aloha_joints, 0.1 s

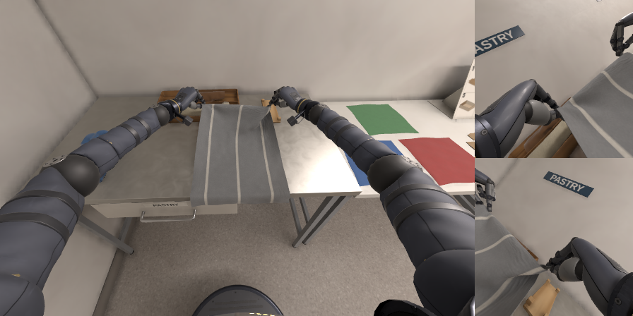R joints 64 27 -64 42 -20 20 82, 824 -195 997, 63 38 -68, 58 35 73, 0, tips 13 48 122, 23 49 125, 4 50 125, -13 47 122, -27 49 109. L joints 70 21 -77 43 -8 12 80, 827 109 1001, 60 -38 -71, -60 38 -71, 0, tips 15 -38 126, 17 -51 126, 6 -45 62, -10 -43 56, -22 -42 51. Torso joints 728. Base. Head -3 49. Camera 128 -4 1437, 66 -3 -75, -5 -100 0
[1.218, 0.374, -1.340, 0.755, -0.147, 0.203, 1.391, 0.00, 0.015, -0.038, 0.126, 0.017, -0.051, 0.126, 0.006, -0.045, 0.062, -0.010, -0.043, 0.056, -0.022, -0.042, 0.051, 1.124, 0.476, -1.119, 0.730, -0.342, 0.352, 1.434, 0.00, 0.013, 0.048, 0.122, 0.023, 0.049, 0.125, 0.004, 0.050, 0.125, -0.013, 0.047, 0.122, -0.027, 0.049, 0.109, 0.728, 0.000, 0.000, 0.000, -0.052, 0.851]

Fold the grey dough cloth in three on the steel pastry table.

[1.223, 0.372, -1.345, 0.751, -0.147, 0.204, 1.395, 0.00, 0.019, -0.072, 0.110, 0.023, -0.021, 0.109, 0.006, -0.045, 0.062, -0.010, -0.044, 0.056, -0.021, -0.042, 0.051, 1.131, 0.476, -1.124, 0.728, -0.343, 0.350, 1.441, 0.00, 0.018, 0.072, 0.110, 0.019, 0.032, 0.118, 0.005, 0.042, 0.121, -0.013, 0.048, 0.122, -0.027, 0.049, 0.109, 0.728, 0.000, 0.000, 0.000, -0.052, 0.851]
